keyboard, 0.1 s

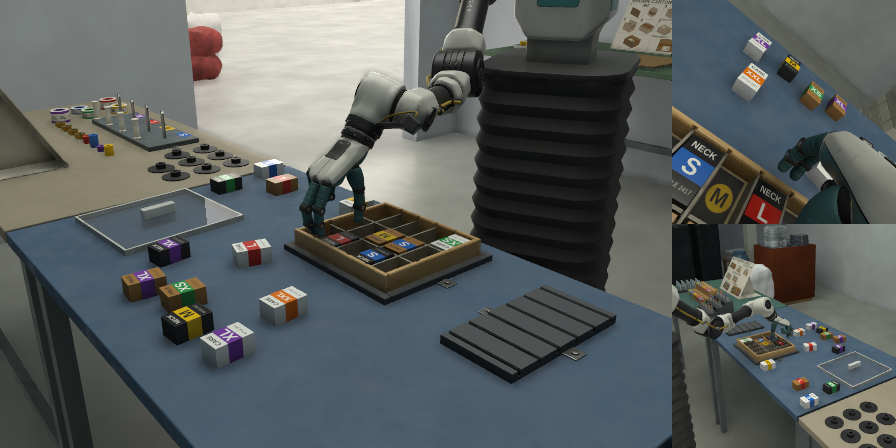R -4 432 1073, 0 100 -1, -79 -1 -61, 71, tips 15 3 124, 23 90 125, 6 90 126, -10 41 63, -21 39 56. Base. Camera 499, -1 38 93, 100 2 0

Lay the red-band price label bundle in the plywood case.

> x1 ring 0 -1 1
